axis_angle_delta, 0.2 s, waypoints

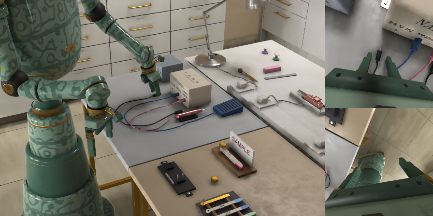R 357 -204 159, 0 0 -100, 0 -100 0, 110. L 298 427 27, 16 21 -97, 80 -60 0, 40. Base. Camera 1019 -1300 1044, -32 80 -51, 93 37 -1

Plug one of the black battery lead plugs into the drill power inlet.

right position: 0.0 0.0 0.0
left position: 0.0 0.1 -0.9; rotation: -0.59 -0.52 -0.61 0.4
base: 0.0 0.0 0.0
